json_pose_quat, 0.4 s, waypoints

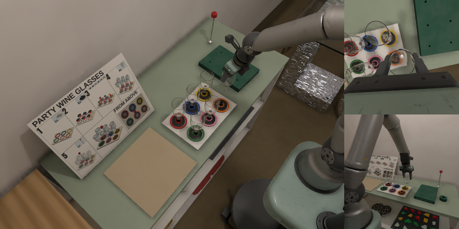R 507 -105 167, 28 -4 -96, -15 -99 0, 53. Camera 232 568 976, 35 -40 -85, -76 -65 -1
{"arm": {"position": [0.507, -0.105, 0.167], "rotation": [0.011, 0.987, -0.075, 0.142], "gripper": 0.053}}

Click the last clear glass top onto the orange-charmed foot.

{"arm": {"position": [0.490, -0.062, 0.162], "rotation": [0.009, 0.988, -0.070, 0.141], "gripper": 0.038}}
